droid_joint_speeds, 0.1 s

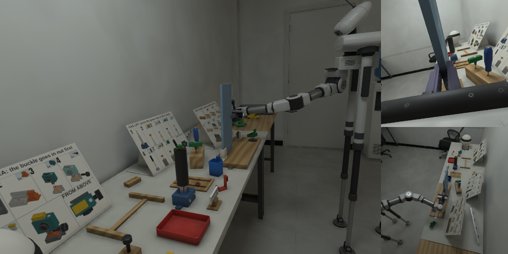R joints -53 78 95 62 11 -101 81, 837 447 229, 0 100 7, 100 0 0, 12. Torso joints 659. Base. Camera 466 1848 517, 41 -89 -23, -91 -40 -7

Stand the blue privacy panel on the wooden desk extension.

[-0.10, 0.00, -0.03, 0.20, -0.05, 0.02, 0.03, 0.69, -0.001, 0.000, 0.000, 0.00]
